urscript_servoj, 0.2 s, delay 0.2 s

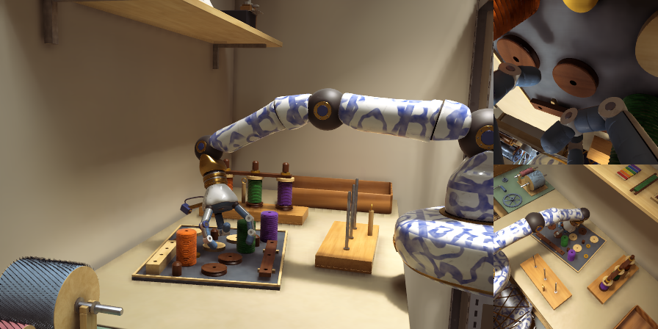R joints 6 77 -2 40 21 88 104, 610 13 824, -34 37 -86, -48 -86 -18, 63, tips 0 -46 142, -18 -10 99, -45 26 147. Torso joints 552. Base. Camera 258 1121 1189, 27 -95 -14, -96 -27 2
servoj([0.1128, 1.3390, -0.0394, 0.7000, 0.3703, 1.5334, 1.8127])
rq_move(142)
set_thumb([0.000, -0.046, 0.142])
set_index([-0.018, -0.010, 0.099])
set_middle([-0.045, 0.026, 0.147])
set_torso([0.552])
set_base([0.000, 0.000, 0.0000])

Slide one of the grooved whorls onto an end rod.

rq_move(136)
set_thumb([0.000, -0.051, 0.141])
set_base([0.000, 0.000, 0.0002])
